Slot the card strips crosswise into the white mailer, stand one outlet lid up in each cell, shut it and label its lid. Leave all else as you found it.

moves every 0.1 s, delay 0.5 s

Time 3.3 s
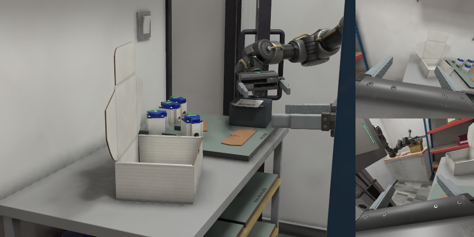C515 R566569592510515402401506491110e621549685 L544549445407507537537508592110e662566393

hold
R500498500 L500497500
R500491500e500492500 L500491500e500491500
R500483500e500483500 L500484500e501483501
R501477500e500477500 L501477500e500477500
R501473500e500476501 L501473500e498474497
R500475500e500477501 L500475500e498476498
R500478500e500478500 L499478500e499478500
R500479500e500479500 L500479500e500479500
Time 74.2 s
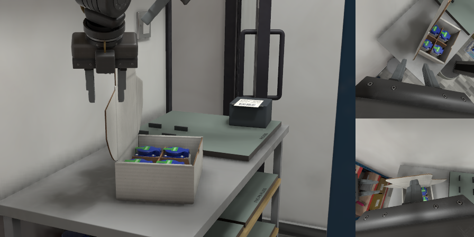C515 R480514527434575499500501600000e547444581 L469549477493590543599501514042e537480441

R488511486500493500500
R495506493500496500500
hold
hold
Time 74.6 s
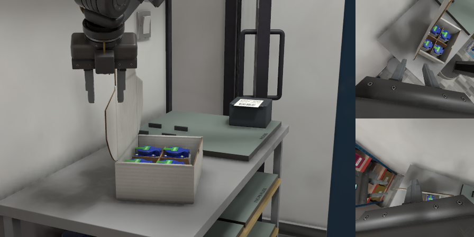C515 R464521512438577484475500597000e543454573 L469549476493590543599501514042e537480441

hold
hold
hold
L500505503
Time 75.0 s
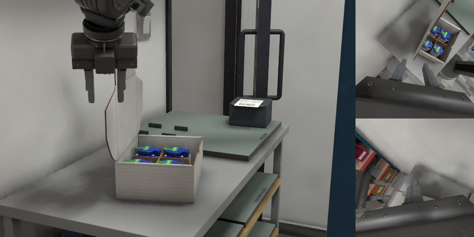C515 R462523509439577481470500595000e542458570 L469549476493590543599501514042e537480441

L499512506
L498522511
R500501500 L497529514
R500506500 L497526513
R501513500 L498518509500500500460
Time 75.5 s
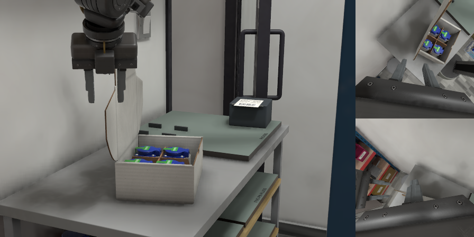C515 R462524509439577481470500595000e542458570 L469549477493590543599501514042e537481441

R505519500500500501500 L502508504500500500460
R511519499 L506503501500500500460
R522512497 L509500500500499500466
R533506495 L511499499
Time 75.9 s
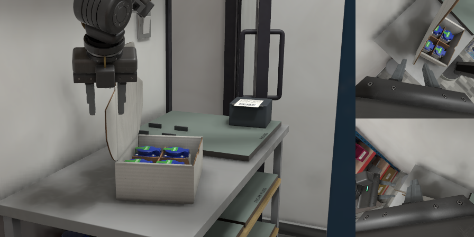C515 R462524509439577481470500595000e542459570 L468559481493590543599501514042e535487446

R539506494 L509498500500500501500
R539514495 L505498500
R533524495
R525532496 L501499500
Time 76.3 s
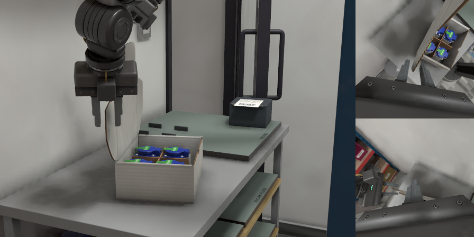C515 R467532509438576481470500595000e541461572 L469563483493590543599500515008e536489443

R516538497
R506538500
R499530501
R498519501
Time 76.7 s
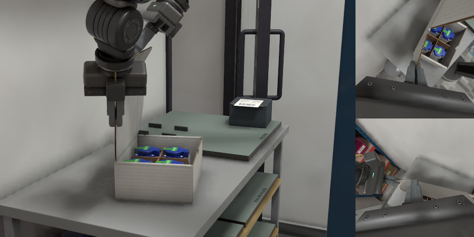C515 R481537507438576481471500596000e541460575 L472563483492590543599502514003e537489436

R502505502 L500498501
R508494504
R516480506e504480505
R524471509
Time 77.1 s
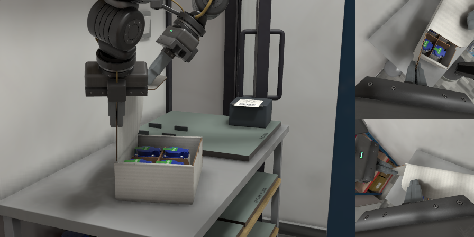C515 R485550506438576481470500595000e538469574 L472563483492590543599502514002e537489436

R529465510
R529466510500499500540
R524476511500496502540
R518489512500492504540
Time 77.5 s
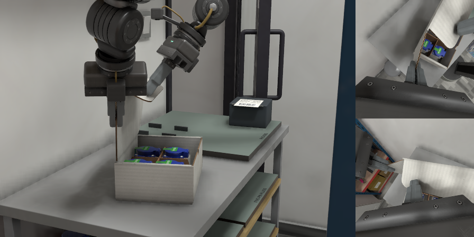C515 R488549507438576481470500595000e539467575 L472563483493590543599502514002e537489437

R513501513499488506500
R510509514499486507500
R510512514499484508500
R511512514499484508500e497519544
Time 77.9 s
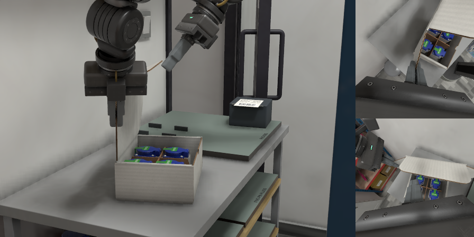C515 R499537511438576479469500595009e542455581 L472563483493590543599501514002e537489437

R511512515498484508500e499525548
R510511517499484507500
R504512524500483505500
R497512530502483503500
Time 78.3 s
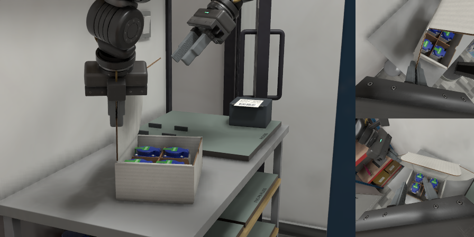C515 R505538517436569465450496586042e541459594 L472563483493590543599501514002e537489437

R487510538504484499500
R479508542505486495500
R473506544507488493500e517495530
R471506543508491492500e511488515
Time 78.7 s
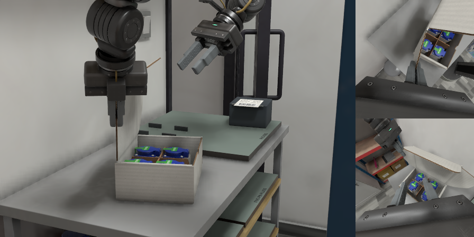C515 R508543523438562452434492574042e542470617 L472563483493590543599501514002e537489437

R469505543509492491500e506489506
R471505542509492490500e502491500
R473504540508492491500e498492494
R476503536507493492500e495493489
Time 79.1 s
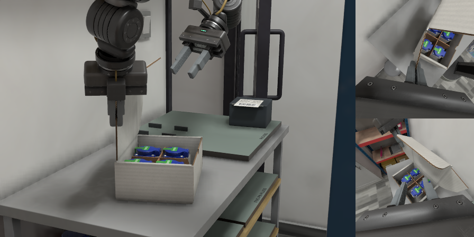C515 R500547542454569444418491556042e550474636 L472562483493590542599501514002e537489437

R483502526505495494500e495496490
R489501516503497497500e496497492
R495501507502499499500
hold
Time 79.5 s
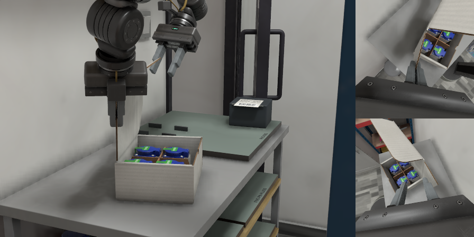C515 R489549557468579448412495546042e551470636 L472563483493590543599501514002e537489437

hold
hold
hold
hold
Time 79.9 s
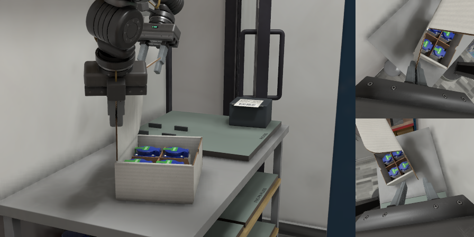C515 R482550567478584451408499540042e549469633 L472563483493590543599501514002e537489437

R499505497
R497511493
R493520488
R491525484500500501500
R492523485
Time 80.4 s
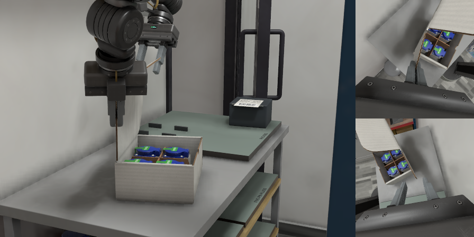C515 R482550567478585452408499540042e549469633 L472563483493590543599501514002e537489437

R495516490500500501460
R501508495500500501460
R506502498500500500460
R509499498500500500472
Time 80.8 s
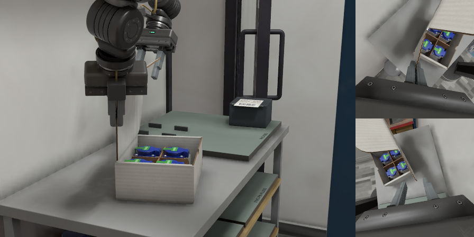C515 R480556564478585452408499540042e545474628 L472563483493590542599501514002e537489437

R510499497
R508499499
R507500498500501500500
R505500498499503500500 L502499500500496499500
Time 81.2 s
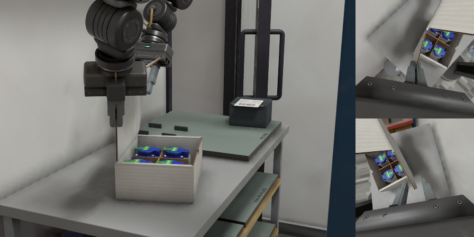C515 R479562560477585452408498540013e544477626 L472563483493590543599501514002e537489437

R505500498499506500500 L505500501500492499500
R505499497500510500500 L507500501500488500500
R506499496500513500500 L509501501500485500500
R506499495499514500500 L509500503500483499500
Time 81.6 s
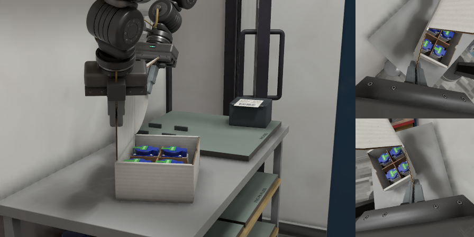C515 R482562559477585452409498541002e545477628 L472563483492590543599502514002e537489437

R506499495499514500500 L509500504500482499500
R506499495499515500500 L509500505500482499500
R506500494499515500500 L509499505501482500500e504512489
R506500494500515501500 L509499505501483500500
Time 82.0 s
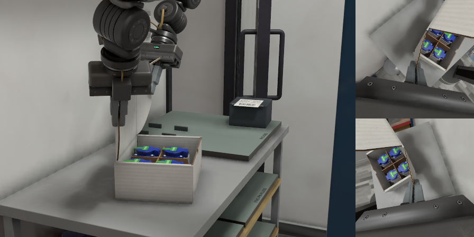C515 R484562558472584454413498550002e546477629 L474563483487590542596502527002e539492428

R506500494500515500500 L508499506501483499500
R505500494500515500500 L508500507501483499500
R504500494499515500500e494495485 L507500507500483499500
R504500493499515500500e494495484 L507499508501482500500
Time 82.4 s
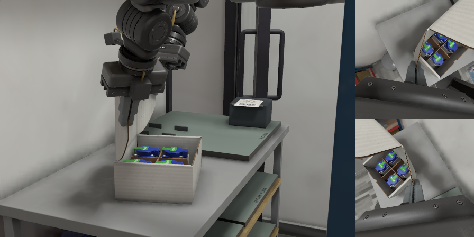C515 R487562556462584462428499570002e545477629 L478563485475590536584501554002e542496421

R504500493500514500500 L506500508501482499500
R504500493500515500500 L506500508501483499500
R503500493500515500500 L505499508500483500500
R503500493500515500500 L505500509500483500500e494493514
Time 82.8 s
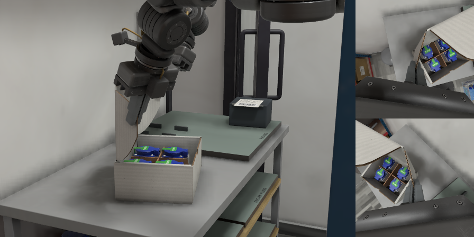C515 R488562554455584470443499582002e544476625 L481563487467590530570501572002e543498421

R502500492500515500500 L504500509501482500500e493488518
R502500492500514500500 L504500509501483499500e493486518
R501500493500513500500 L503500509501484499500e493485518
R501500494500512500500 L503500508500486500500e493485518
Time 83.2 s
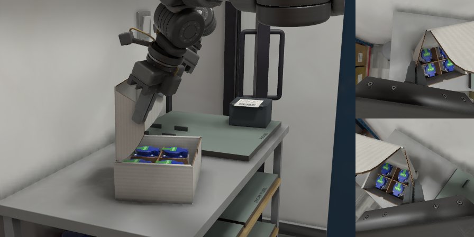C515 R490562551449584480463499593002e541475617 L483563490461590521549500587002e541499425

R500500494500510499512e498500486 L502500507500488500500e495487517
R499500494500502498500e499498491 Le499492509
R498500492500494498528 L501500502501498500500
R500500489500489498500 L501500501501500500500
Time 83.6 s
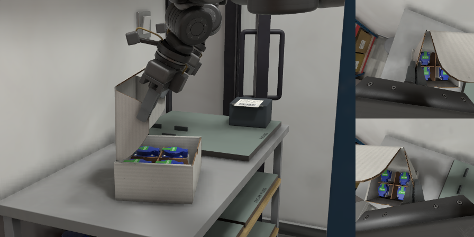C515 R491562548446584493486500599002e538475606 L484563494456589510521500598002e538494432

R501499489500486499528
R505500489499484500500 L501500501501500500500
R507501490499484500517 L502501501501500502500e500496497
R510502490500484500500 L503502500501500503500
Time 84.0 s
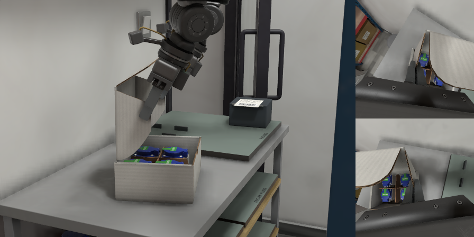C515 R491563545447584495491500600018e537474601 L485563496455589505510500599002e537490437

R511502491500483500518 L504502500501501504500
R513503492499483500500 L505503499501501505500
R514504493499483500514 L506504500501500506500
R516505494500483500500 L507505500501500508500
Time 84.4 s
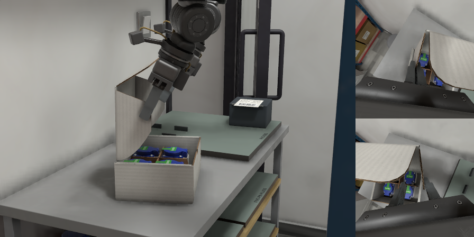C515 R492563541450585484470500595060e538475606 L485563496454589505510500600002e537489437

R516505496500483500500 L507506500502501509500
R516507499499483500500 L508507499502501511500
R516509502499483500500 L509509499502500512500
R515511503500485500500e504506514 L510511499502500514500
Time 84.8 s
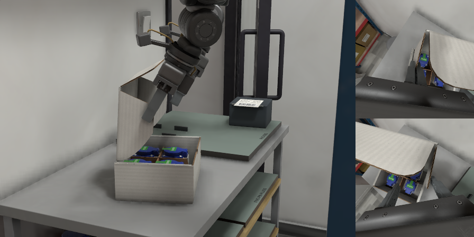C515 R496564538454585473450500587086e539476611 L487564495449586506510500599002e538491434

R514511502500488499500 L510513500503500515500
R511512500500493499500 L510514500503501515500
R509513499 L510514500502501515500e504513491
R508513499 L509514500502501514500e497490503
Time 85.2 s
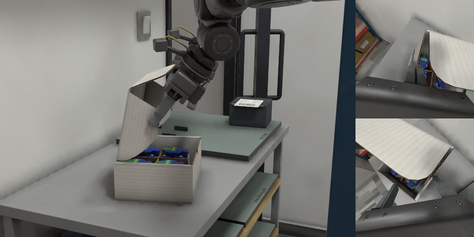C515 R504567537463584462428500570090e541480618 L490567495434575507510499599002e539496431

R507511499 L508514501502501512500e488471525
R504508500 L505510499501500508500e488472532
R502504501 L502505499500500503500e494487519
L501502499e499497504
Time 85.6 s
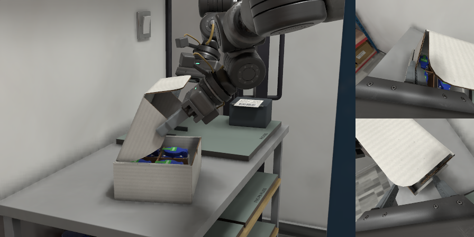C515 R508571538468585458421500561090e541483620 L493572495420559510511498599002e541505427

Le500500500
Le501501498
Le501501498
Le501502497
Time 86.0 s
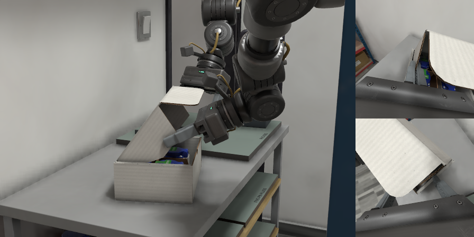C515 R511575537468585458421500561090e541485620 L496576495411544510510498599002e537495437

R500500499 Le501501498
Le501501498
Le500501498
R500500500
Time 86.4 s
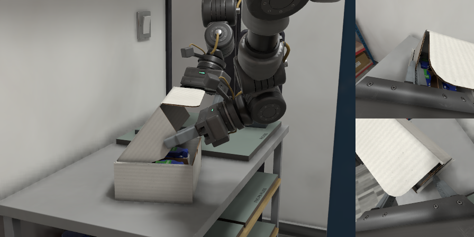C515 R511576537468585458421500561090e541485620 L496576494411544510511498599002e537495437

R501497505
R501494510500499500513
R501489515499498499500
R501485517498496497500
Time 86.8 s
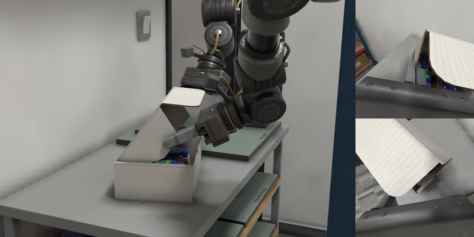C515 R511576537468585458421500561090e541485620 L496576494411544510511498599002e537495437

R497480513497493495500
R493477507496489492500
R492474503495487491500
R492472502494486490500
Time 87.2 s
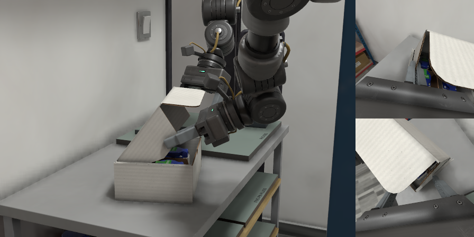C515 R511574540468585458421501561098e543484625 L496576494411544510511498599002e537495437

R492471502494486490500
R491469502494486490500
R492471502495486490500
R492471501494486490500
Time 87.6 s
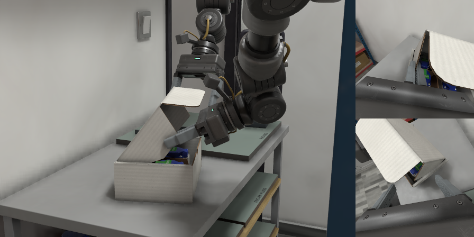C515 R509565545481585450414511550103e546478631 L496576494411544510511498599002e537495437

R493478496495488491500
R493486487496491493500
R494500474498494495500
R494511463499497497500
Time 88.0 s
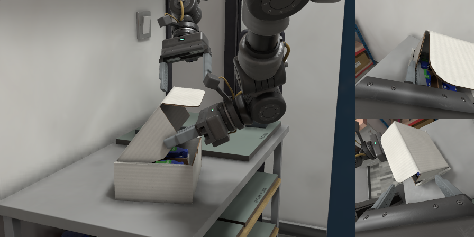C515 R506553546504581442409527531103e546473628 L496576494411544510511498599002e537495437

R495517458
R495517459
R496513469
R497508480
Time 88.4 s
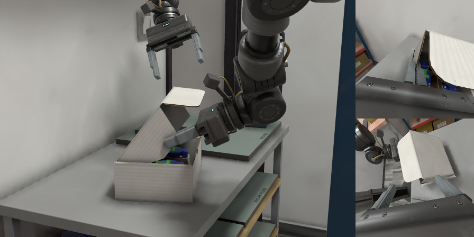C515 R502545543523575438409539514103e541472617 L496576494411544510511498599002e537495437

R499504491
hold
hold
hold
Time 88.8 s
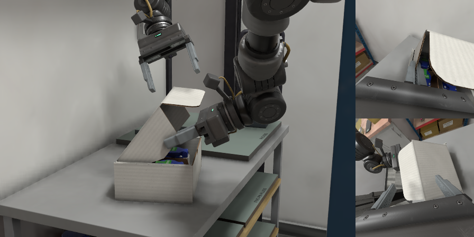C515 R500552525526575439410541512103e537479603 L496576494411544510511498599002e537495437

hold
R500504500
R499508501
R499512501500499500500
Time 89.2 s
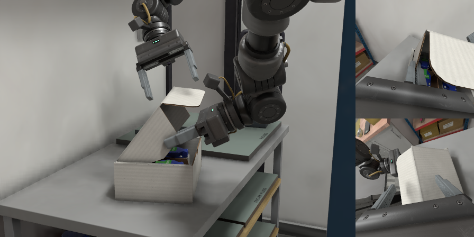C515 R500553522525575438410541512103e536480601 L496576494411544510511498599002e537495437

R499514501
R499513500
R499509500501500500500 L500501500500501499512
R500505500
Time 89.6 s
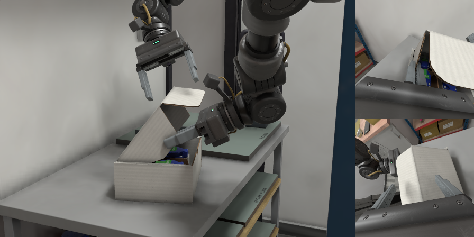C515 R499555523525575438409541512103e536481601 L496576494411544510511498599002e537495437

hold
hold
L501500500
L505501500500499498500
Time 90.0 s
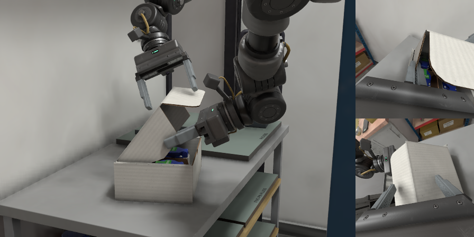C515 R499560523526575439409541512103e536484599 L496576494411544511511498599008e537495438

L510502499500499495500
L516503498500500493500e517537462
L518503496499500492500e521547461
L512499486499500495500e517523470
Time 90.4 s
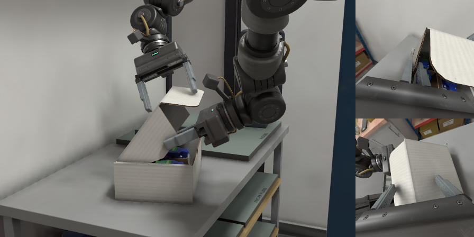C515 R499560523526575439409541512103e536484599 L496577495411545511512498599014e537494437

R501501500 L503494478e505486481
R503503501500500504500 L497493478499503499500e495456491
R505506501501500507500 L496495479498506498500e496449494
R504505501501500506500 L496497487497509498500e500462494
